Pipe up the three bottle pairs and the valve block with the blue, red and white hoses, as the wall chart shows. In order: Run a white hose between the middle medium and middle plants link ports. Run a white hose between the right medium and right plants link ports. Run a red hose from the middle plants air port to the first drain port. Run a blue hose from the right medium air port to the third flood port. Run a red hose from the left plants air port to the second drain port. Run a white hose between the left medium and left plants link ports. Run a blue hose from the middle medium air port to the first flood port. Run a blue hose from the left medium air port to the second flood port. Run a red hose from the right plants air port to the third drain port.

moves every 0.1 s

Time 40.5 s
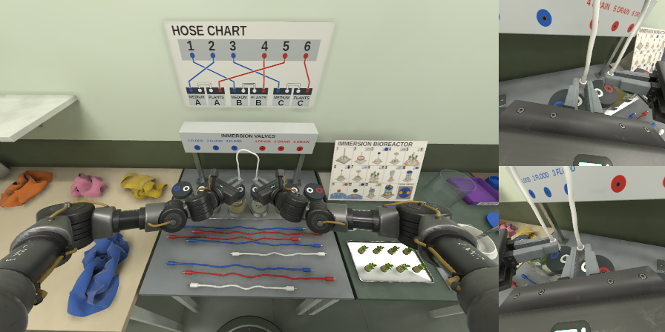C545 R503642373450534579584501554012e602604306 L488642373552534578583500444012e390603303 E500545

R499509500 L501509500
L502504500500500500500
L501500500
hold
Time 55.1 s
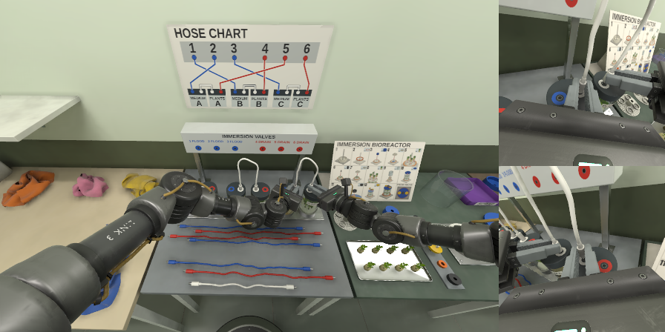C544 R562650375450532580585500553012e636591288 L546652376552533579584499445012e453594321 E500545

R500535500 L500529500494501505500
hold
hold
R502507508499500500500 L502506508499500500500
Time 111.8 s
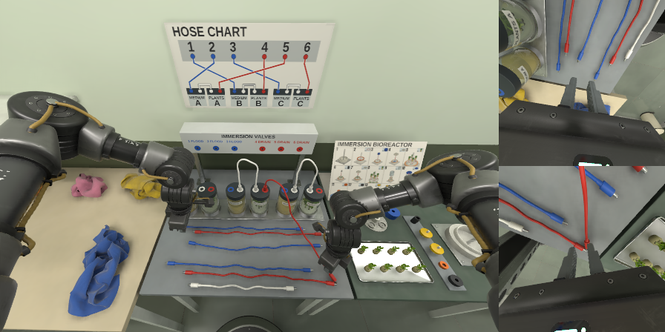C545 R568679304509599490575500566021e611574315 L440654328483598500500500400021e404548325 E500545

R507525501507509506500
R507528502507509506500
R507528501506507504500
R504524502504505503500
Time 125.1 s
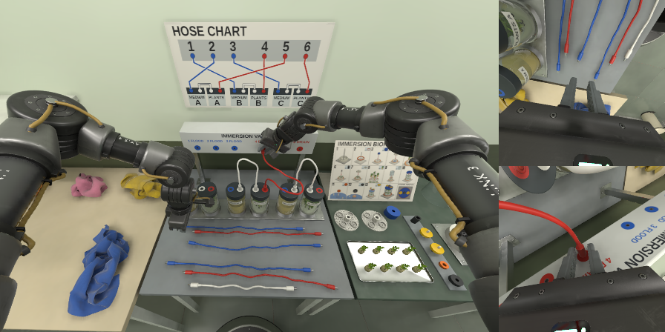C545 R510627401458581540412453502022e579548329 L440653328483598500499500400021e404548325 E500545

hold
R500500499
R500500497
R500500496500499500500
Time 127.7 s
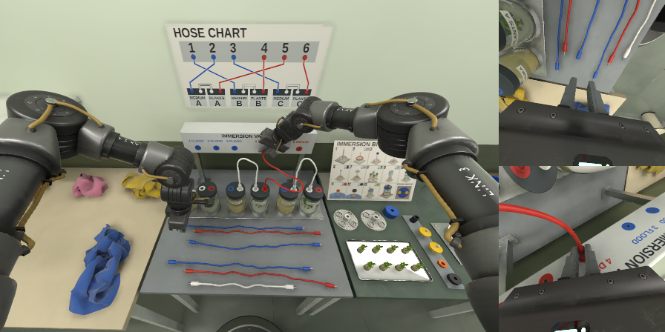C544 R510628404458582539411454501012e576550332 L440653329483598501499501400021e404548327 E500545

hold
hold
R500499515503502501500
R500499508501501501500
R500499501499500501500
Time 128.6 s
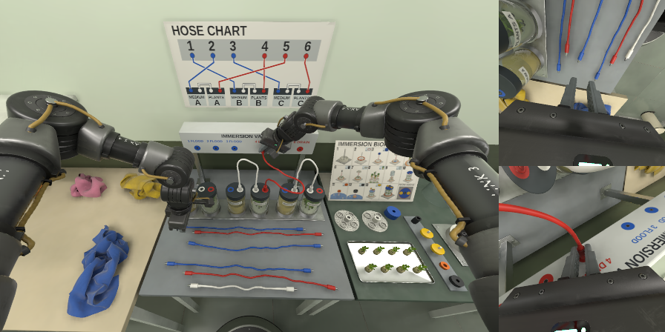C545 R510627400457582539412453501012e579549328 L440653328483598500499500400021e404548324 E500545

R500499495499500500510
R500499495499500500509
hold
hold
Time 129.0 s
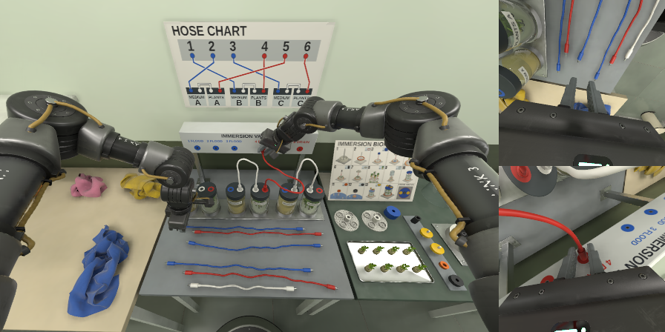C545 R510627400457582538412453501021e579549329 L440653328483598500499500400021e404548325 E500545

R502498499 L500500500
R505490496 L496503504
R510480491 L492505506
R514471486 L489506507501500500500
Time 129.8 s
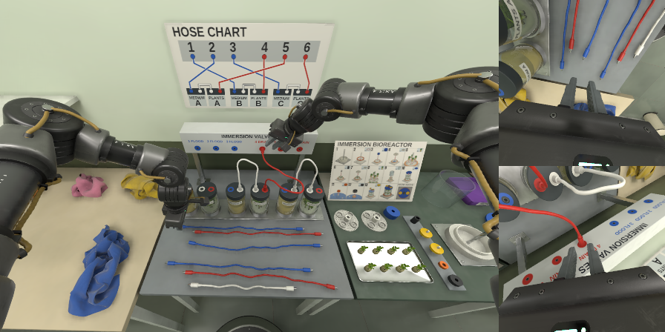C545 R518611391457582538412453501021e592536325 L434658332483598501499501400021e400551324 E500545

R515465468498504499500 L489510510e489513496
R516471458496509499500 L490510509501500500500e493511497
R518480451495514498500 L491510508
R518489447493518498500 L493509508
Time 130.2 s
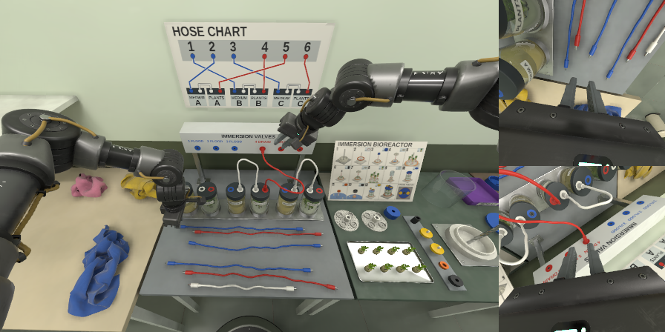C545 R523600379461583539412454510021e602526318 L431661335483598502499502400021e397555322 E500545

R516497448493520497500 L494508507
R515502452492521497500 L495508506501500500500
R513507455492520497500e494483496 L496508506
R513512458492520497500 L496507506
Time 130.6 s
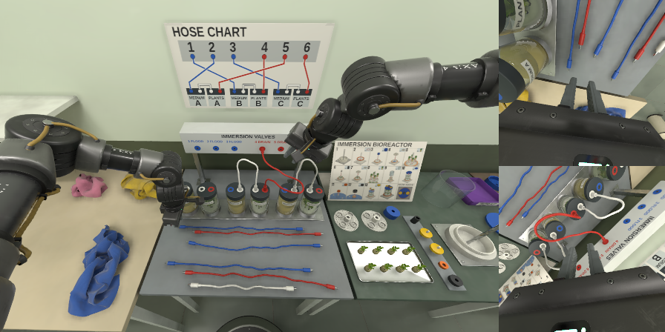C545 R530599357476588540418459539021e603520315 L428665338483598503499503400021e396558322 E500545

R513517461492520497500 L497506505
R514522467492521497500 L497506504
R513527471492521497500 L497507505e497509498
R513532477492520497500 L497507505e495511497
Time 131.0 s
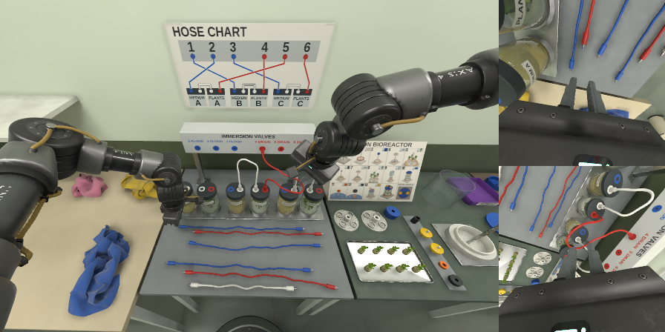C545 R535607344489593536431467564021e598518317 L427667341483598503499503400021e396560322 E500545

R513536481493520497500 L497507505e498511498
R513541485493520498500 L498507505e500509499
R513545488493520498500 L499506505
R513550492493520498500 L499507505501500500500
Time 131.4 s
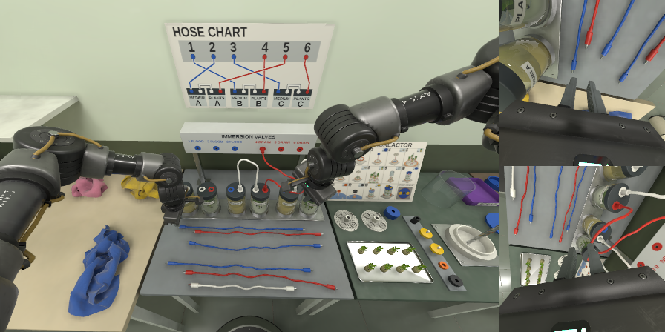C545 R540622338501596528449476583021e593526322 L427670342483598503499503400021e396564321 E500545

R513553496493520497500e487537514 L499507505
R513557499493521497500e489540512 L498508505
R512558502493520497500e489543510 L498508505
R511559505493519498500e493546507 L498508505
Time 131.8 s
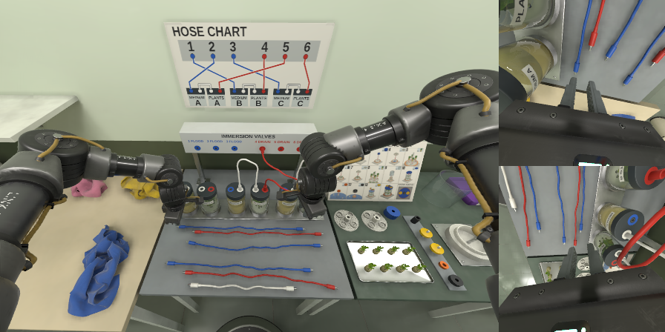C545 R545643337511598517473486595021e588541327 L426673344483598504499504400021e396566321 E500545

R510557507494517498500e493546506 L499508505
R510556509495516498500e492544503 L499509505
R508552511496514498500e488539502 L499509506
R505547513497511499500 L499510505
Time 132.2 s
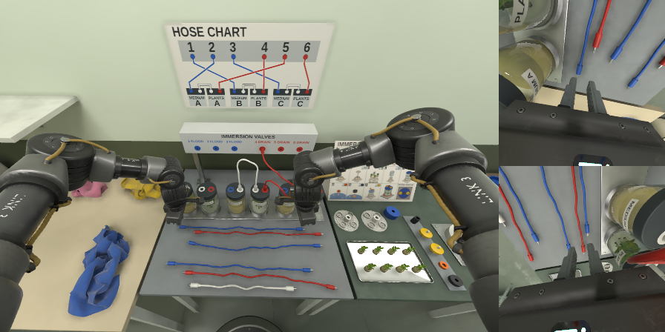C545 R549665341516598507494494600021e584559328 L425676346483598504499503400021e397568321 E500545

R503541514498508499500e491536498 L500508505
R501532513498506500500e496533496 L500506504
R501523510e495526497 L501505503
R501512506500502500500
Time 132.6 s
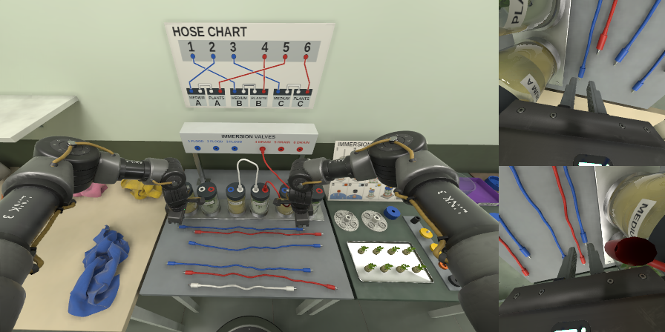C545 R550678345517598502503497600021e581571327 L425679348483598504499504400021e399570321 E500545

hold
R500501501 L499500500
hold
hold
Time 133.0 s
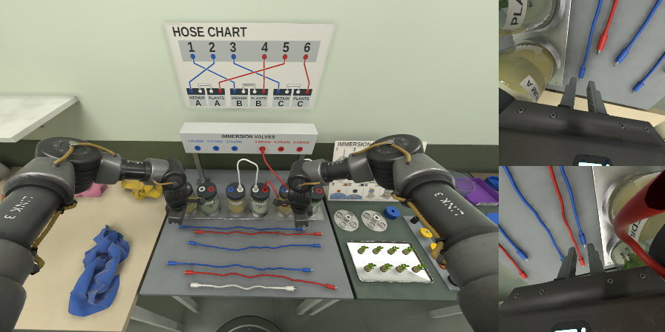C545 R550680346517598503504496600021e581572327 L425679348483598504499504400021e399570322 E500545

hold
R502506501499500495500 L499506500500500505500
R504514502499499490500 L497513500500500509500
R505522502499499487500 L495522501500500513500
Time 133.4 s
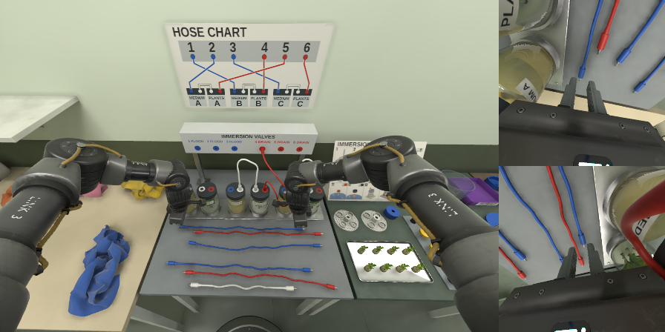C545 R550682347523597503503496600021e576574328 L425682348477597504499503400021e403572323 E500545

R506525503499499487500 L494525502501500513500e529529501
R505526502499499489500 L496526501501500511500
R503524502499499492500 L497524500501500508500
R502519502499500495500e485522492 L497519501500500505500
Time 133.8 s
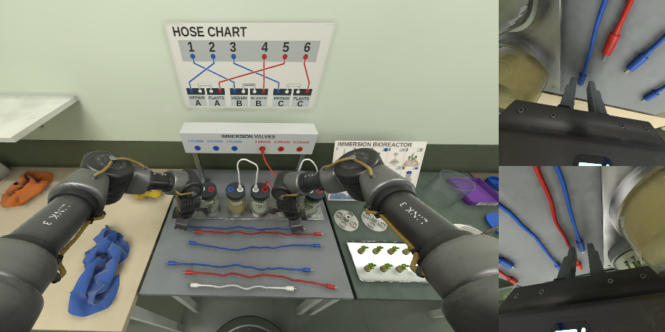C545 R552691347536593503501496600021e564583326 L423691349464593504498504400021e413583323 E500545

R501514501e492518493 L499514501
R502508501
hold
L500501500
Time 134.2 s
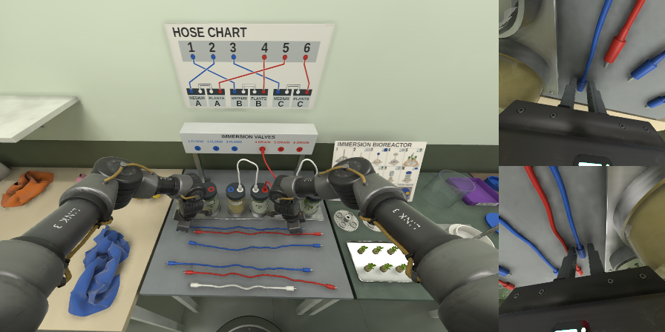C545 R552694348538592504501496600021e563587325 L422694349462592504498504400021e416586323 E500545

hold
hold
R501502501499500500479 L500501500500500500479
hold
hold
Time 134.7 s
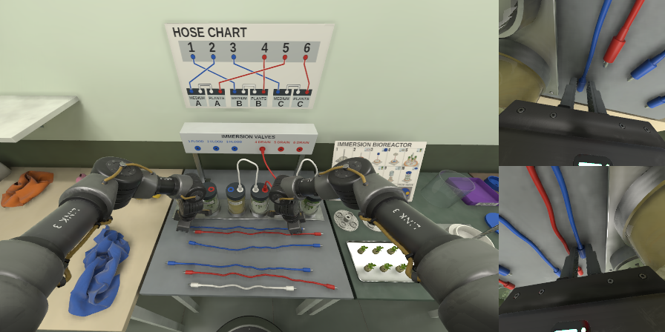C545 R552694347538592504500496600015e563587325 L423694349462592504498504400021e416586323 E500545

hold
hold
hold
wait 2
R498491499500501501500 L504489500500501500500
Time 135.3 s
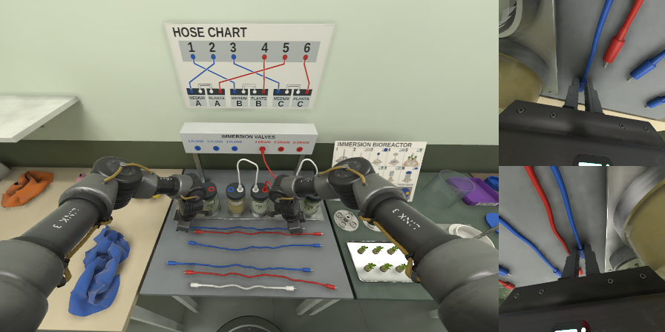C545 R552694348538592504500496600012e563587325 L423694349462592504498504400012e416586323 E500545

R495479498500502502500 L508477498500503499500
R492470496501503504500 L513467496501505499500
R491468492503504507500 L515465492502507498500
R490468489504505509500 L517464490502509498500
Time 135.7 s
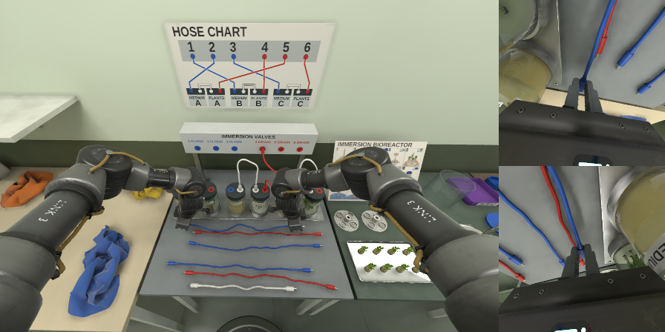C545 R550684345533594505505493600012e569581326 L427682346464593509491506401012e412578324 E500545

R490469489506506511500 L519463488502511497500
R489470487506506513500 L522462487502513497500
R490470486507507515500 L524461487503515497500e497469505
R490470486508508516500 L526460488504517496500e505459507
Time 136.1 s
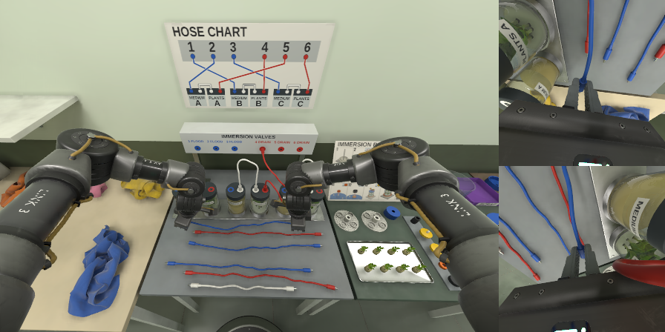C545 R546672340517598511515486598012e583573326 L436668342470594518474510404012e409568325 E500545

R491472487509509516500 L526459489504517496500e506459506
R492473490509509517500 L526458492504518496500e504462504
R493475493509509518500 L525458496503518496500e501466501
R494477495509509517500 L524459500503518496500
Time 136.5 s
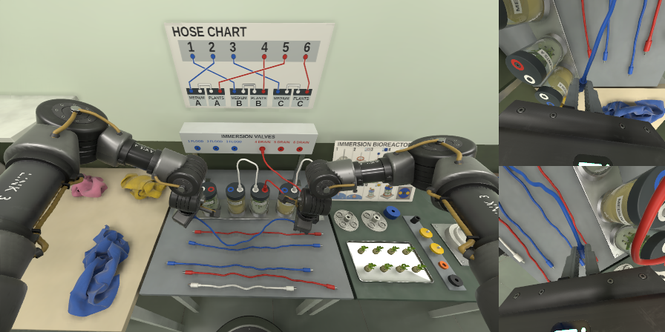C545 R543662337497597522531480593012e598568323 L446651339481594529452517414012e411552327 E500545

R495479497509509517500e538497482 L524459502504518495500
R495480499509509517500e538500480 L524458504504518495500
R496481500509509517500e538502478 L524459506504518495500
R496481501509508517500 L524459507504518496500
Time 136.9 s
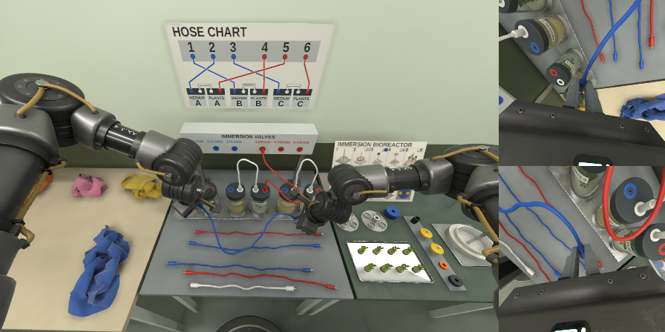C545 R541654336479591535546478586012e612568315 L455636341495593537434525429012e409541326 E500545

R497482502509508517500 L523460508504518496500
R497482504509508518500 L523458511504518495500
R498483504509509518500 L523460512504518495500
R498483506510509518500 L522460515504518495500
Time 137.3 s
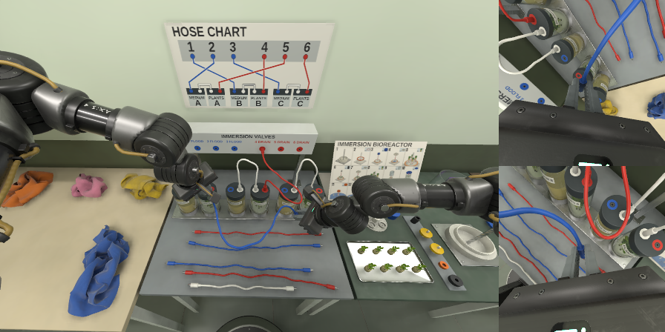C545 R540647338464580548561481577012e626573304 L464620345510590542421532448012e403531322 E500545

R498483508510509517500 L521463517504518496500
R498484511510509517500 L518465521504518496500
R498484513509509517500 L517467524504518495500
R499485518510509517500 L513470532504518495500
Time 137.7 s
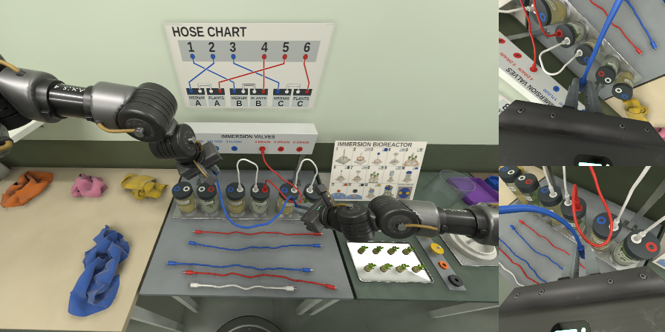C545 R539642341456566560572486568012e635581291 L470608352523588542414538467012e397527319 E500545

R499485523510509517500 L510475539504518495500
R500488530509508516500 L503485548504516496500
R500490535508507514500e496513497 L497496555504514496500
R499494539507506512500 L495508558503512497500
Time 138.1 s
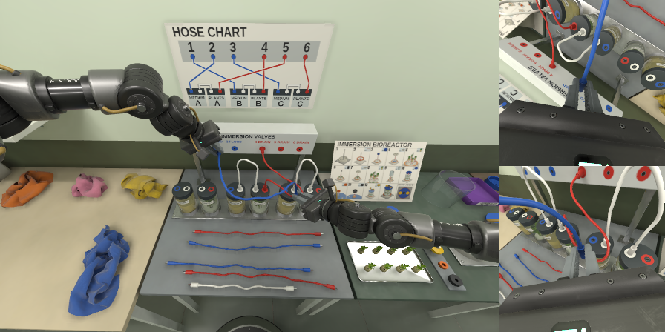C545 R539637354451547573581495558012e636589286 L472601372538584540411545490012e391531317 E500545

R498496540505505510500 L497519555503511497500
R495498537504504507500 L505531543503508498500
R493499533503503505500 L513540529502505498500
R491503524 L519544514
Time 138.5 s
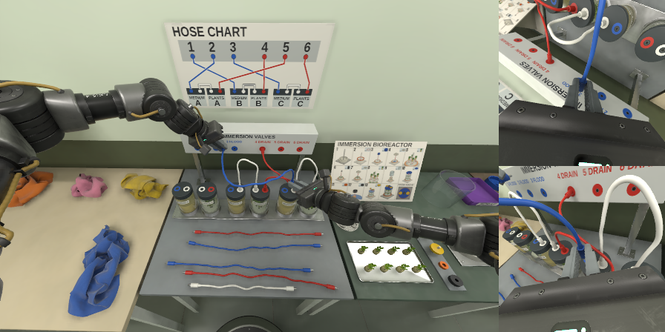C545 R537636367450539578584500554012e631592289 L474613387544582537412547500012e396541321 E500545

R492506518 L520542506501501500500
R493511512 L519536505
R493515509 L516529508
R496517505 L510517510
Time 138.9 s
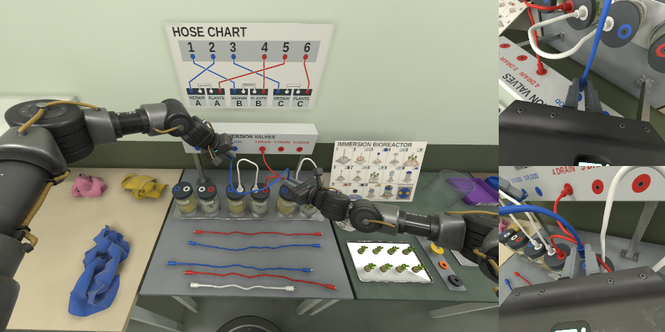C545 R534641372450539578584500554012e626595293 L480626390544581538412547501012e404551325 E500545

R498515503 L504508510
R500510501 L501502506e506497502
Le502496501
hold
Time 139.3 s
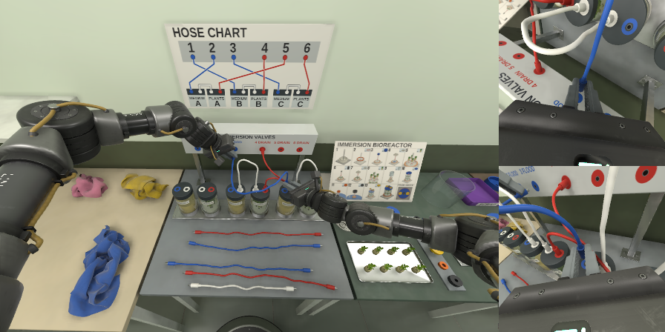C545 R534644372450538578584500554012e625598292 L481628393544581538412547501012e407552326 E500545

hold
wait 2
R500500500
L500500500
hold
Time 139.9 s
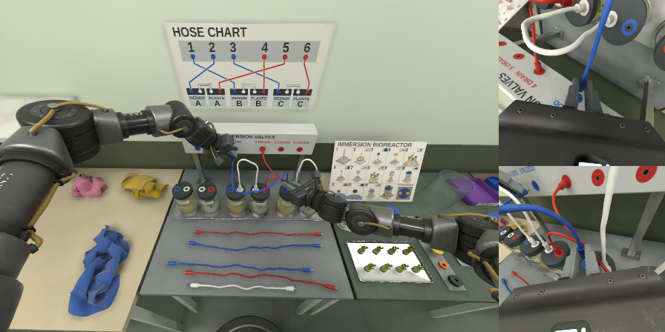C545 R534644372450539578584500554012e625598293 L481627392544581538412547501012e407552326 E500545

hold
R501505501 L501500506
R501509502e498502502 L501500511
R501511501e497503502 L501500513
R500510501 L500501512
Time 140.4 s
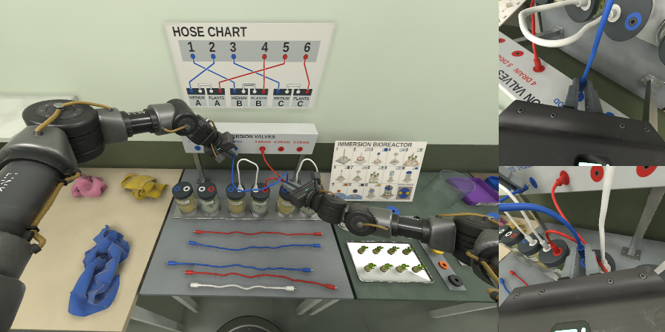C545 R534646373450538578584500554012e624598293 L481627396544581538412547501012e409552327 E500545

R500510500 L500500510
R500511500 L500500509
R501512499 L500500510
R501514499498500499500 L500500512501499500500
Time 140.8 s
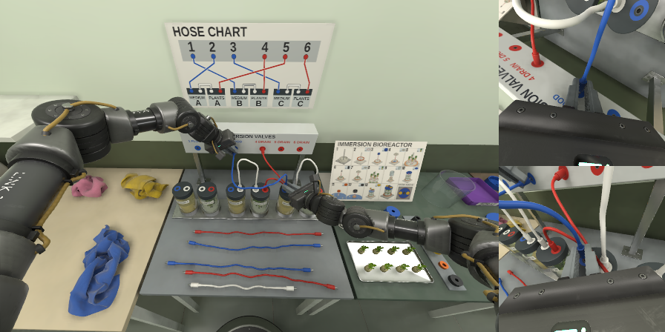C545 R534649373450538578584500554012e623600293 L481627399544581538412547501012e412552327 E500545

R502517500497500499500 L501501514502498500500
R502522500496500497500 L501501518503498500500
R502529500494500496500 L501501522504498500500
R502535500 L501501527504498500500
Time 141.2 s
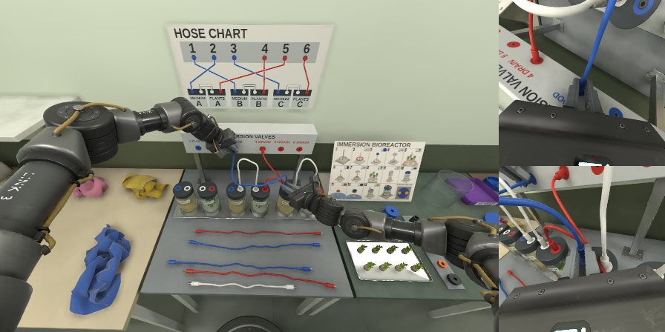C544 R534650375450536579584500554012e622602295 L482627404544581539412547501012e416554331 E500545

R502536500492500496500 L501501526504497500500
hold
R502536500
R502535500 L501500521
